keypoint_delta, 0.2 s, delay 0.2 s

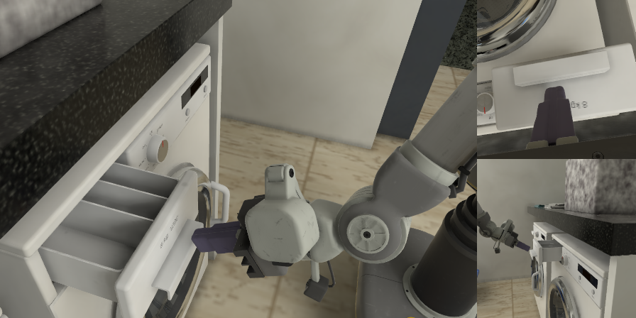R -23 424 335, -83 50 26, -30 0 -96, 0. Camera 1221, 3 64 77, 100 -5 0

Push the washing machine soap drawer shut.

R489501504500500500500500500
